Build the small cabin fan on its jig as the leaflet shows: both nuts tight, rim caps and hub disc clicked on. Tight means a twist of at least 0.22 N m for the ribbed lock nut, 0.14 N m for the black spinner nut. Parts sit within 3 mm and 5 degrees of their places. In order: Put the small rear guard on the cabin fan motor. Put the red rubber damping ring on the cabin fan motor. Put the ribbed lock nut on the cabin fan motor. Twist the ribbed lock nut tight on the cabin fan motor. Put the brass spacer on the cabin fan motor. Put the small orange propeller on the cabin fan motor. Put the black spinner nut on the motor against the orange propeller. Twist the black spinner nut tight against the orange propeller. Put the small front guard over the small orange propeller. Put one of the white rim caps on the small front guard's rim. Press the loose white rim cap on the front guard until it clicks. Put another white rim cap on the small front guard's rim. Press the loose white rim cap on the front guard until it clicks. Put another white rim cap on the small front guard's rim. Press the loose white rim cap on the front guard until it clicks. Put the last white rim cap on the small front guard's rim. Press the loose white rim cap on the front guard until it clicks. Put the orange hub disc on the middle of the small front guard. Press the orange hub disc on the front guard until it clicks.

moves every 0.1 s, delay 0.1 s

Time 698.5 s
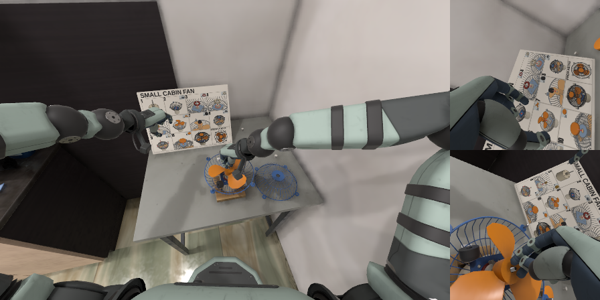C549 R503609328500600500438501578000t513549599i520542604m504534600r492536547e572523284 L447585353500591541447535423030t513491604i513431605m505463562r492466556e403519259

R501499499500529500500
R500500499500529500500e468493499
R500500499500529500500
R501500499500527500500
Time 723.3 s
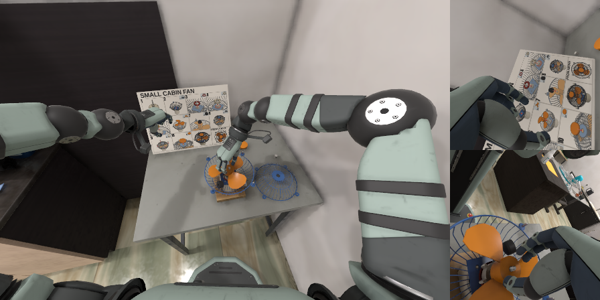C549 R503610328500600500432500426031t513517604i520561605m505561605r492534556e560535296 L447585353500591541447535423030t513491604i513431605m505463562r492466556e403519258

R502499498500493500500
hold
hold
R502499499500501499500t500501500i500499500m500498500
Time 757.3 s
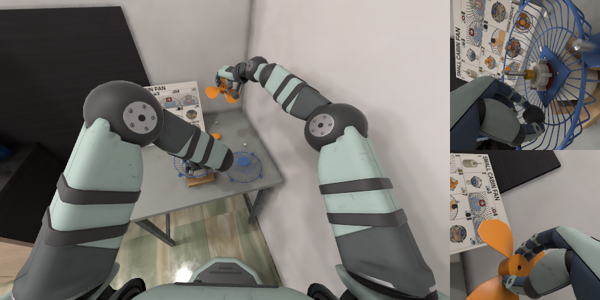C549 R498572403485586548428457554028t514517605i520557605m506559605r491536547e548543300 L462625336460590485541503409012t513478604i513443605m506463559r492466553e466530292

Lm500500497r500500498
Lr500500498
hold
L500493499m500500498r500500498
L499483499500500499500
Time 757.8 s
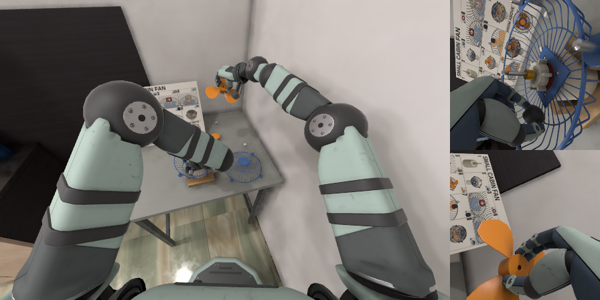C549 R498572403485586548428457554028t514517605i520557605m506559605r491536547e548543300 L462625336460590485541503409012t513478604i513443605m506463556r492466550e466530292

L498473498502500494500
L495467498505499488500m500499498r500499498
L485469499508499483500
L473477499510499479500
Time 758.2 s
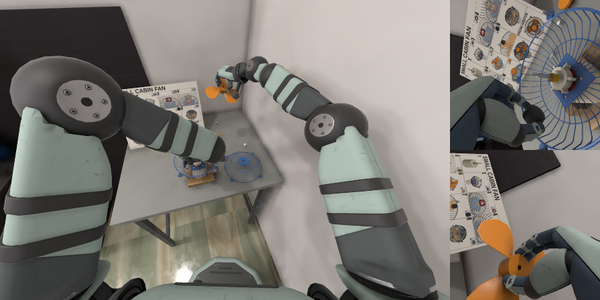C549 R498572403484586548428457554028t514517605i520557605m506559605r491536547e548543300 L461614336471595490542503409012t513478604i513443605m506463554r492466548e458522287

L465486499511498476500
Rt500513497i500494499m499494499 L462492499511498475500t501488497r500499500
L461496499512498475500
L462498499512498476500e409530468
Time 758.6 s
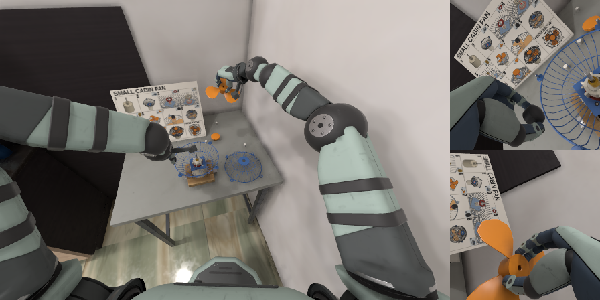C549 R498572403485586548428457554028t514517604i520557605m505559605r491536547e548543300 L448609337505600505544503410012t513478604i513443605m506462553r492465547e427516278

L464506499511499478500
L467515499509499482500
L471523499508498484500
L475528499507498485500
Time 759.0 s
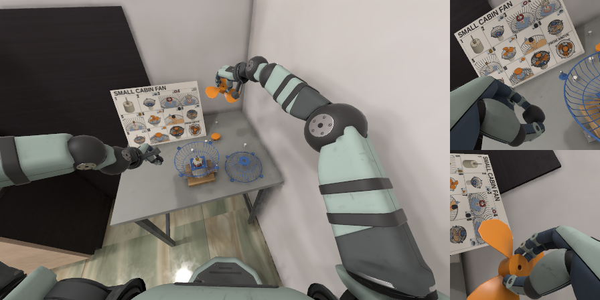C549 R498572403485586548428457554028t514518604i521557606m505559606r491536547e549543300 L435612338534592520546502411012t513478604i513443605m506462553r492464547e393533264

L478529499506499486500
L478528498506499487500
L480526498506499488500e481591461
L485525498505499489500e494589464
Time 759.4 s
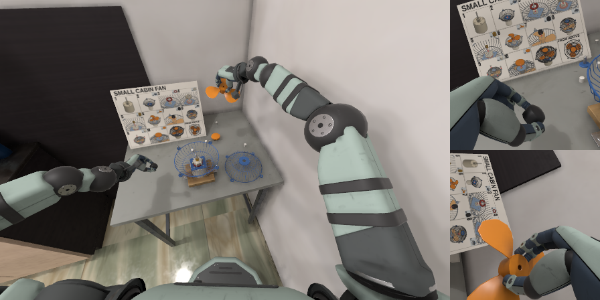C549 R499572403485586548428457554028t514518604i521557606m505559606r491536547e549543300 L426624338552580529548501412012t513478604i513443605m506462553r492464547e375562249

L486524498505499490500e504564471
L484525497505499489500e506538474
L482526498506499488500
L482524498506499489500
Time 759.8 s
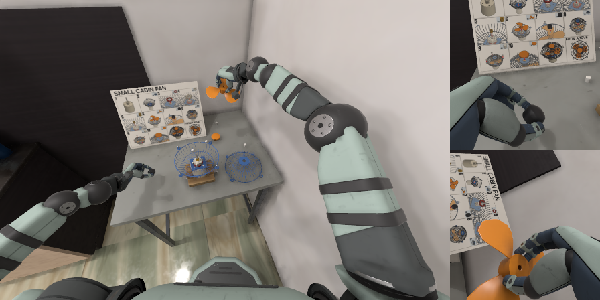C549 R499572403485586548428457554028t514518604i521557606m505559606r491536547e549544300 L419635339564568535549500413012t513478604i513443605m506462553r492464547e375591236

L486520498505500491500
L492511499503500495500
L498504499
hold
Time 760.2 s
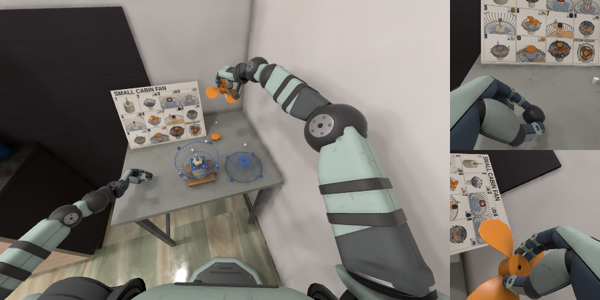C549 R499573403485586548428457554028t514518604i521557606m505559606r491536547e549544301 L414642339571559540549500413012t513478604i513443605m506462553r492464547e378599230

hold
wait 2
L501498499
L502497499
hold
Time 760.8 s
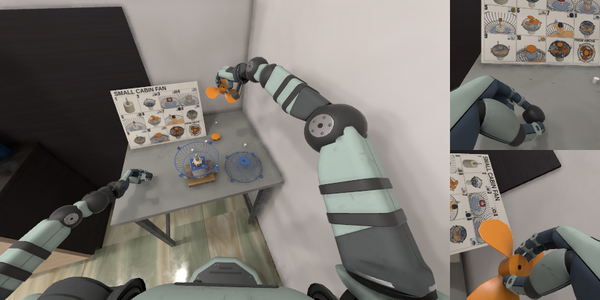C549 R499573403485586548428457554028t514518604i521557606m505559606r491536547e549544301 L415642339571559539549500413012t513478604i513443605m506462553r492464547e378599230

hold
hold
L500500499
L501502499
L501504499
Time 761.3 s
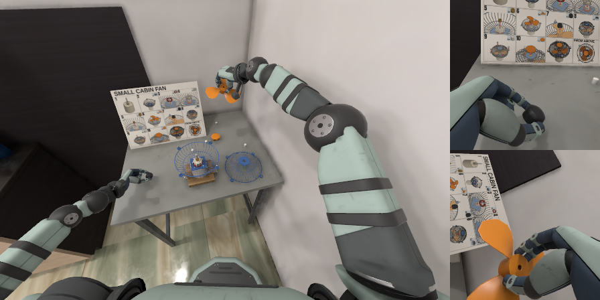C549 R499573403485586548428457554028t514518604i521557606m505559606r491536547e549543301 L415642339571559539549500413012t513478604i513443605m506462553r492464547e378599230

L501505498
L501504498
L501504499
L500504499
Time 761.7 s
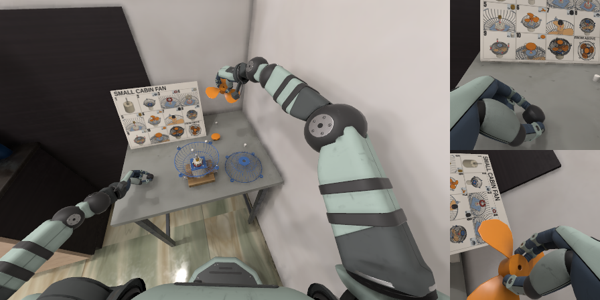C549 R499573403485586548428457554028t514518604i521557606m505559606r491536547e549543301 L415644339571559539549500413012t513478604i513443605m506462553r492464547e378600230

L500505499500500499500
L501505498
L501505498500500500500
L501505498
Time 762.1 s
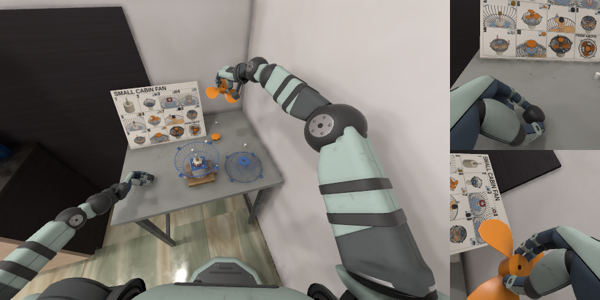C549 R499573403485586548428457554028t514518604i521557606m505559606r491536547e549543301 L415647339571558539549499413012t513478604i513443605m506462553r492464547e379601230

L501504499
L500504499
L500505499
L501504498
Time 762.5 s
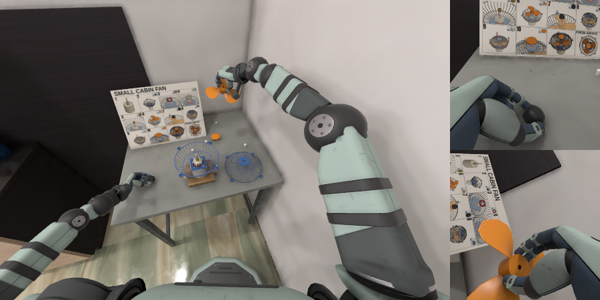C549 R499573403485586548428457554028t514518604i521557606m505559606r491536547e549543301 L415649339571558539549499413012t513478604i513443605m506462553r492464547e379602231

L501499499
hold
hold
hold
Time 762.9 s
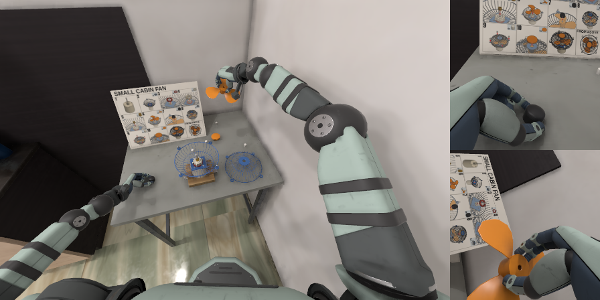C549 R499573403485586548428457554028t514518604i521557606m505559606r491536547e549544301 L415649339571558539549499413012t513478604i513443605m506462553r492464547e379603231

hold
hold
L500499498
Lt500490497i501509498
